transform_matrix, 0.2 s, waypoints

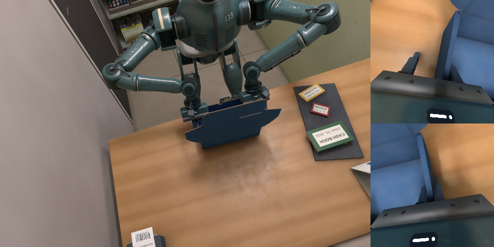R 475 -162 27, 52 1 -85, 4 -100 2, 10. L 464 99 27, 50 5 -86, 3 -100 -4, 62. Base. Camera 960 -185 971, -49 -3 -87, 18 98 -13
right matrix: 0.852 0.043 0.521 0.475 0.046 -0.999 0.007 -0.162 0.521 0.018 -0.853 0.027; gripper: 0.010
left matrix: 0.863 0.029 0.504 0.464 0.005 -0.999 0.048 0.099 0.505 -0.039 -0.862 0.027; gripper: 0.062
base: 0.000 0.000 0.000

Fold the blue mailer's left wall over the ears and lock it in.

right matrix: 0.847 0.043 0.529 0.476 0.052 -0.999 -0.003 -0.165 0.528 0.030 -0.848 0.014; gripper: 0.007
left matrix: 0.848 0.038 0.529 0.466 0.005 -0.998 0.063 0.090 0.530 -0.051 -0.846 0.030; gripper: 0.052
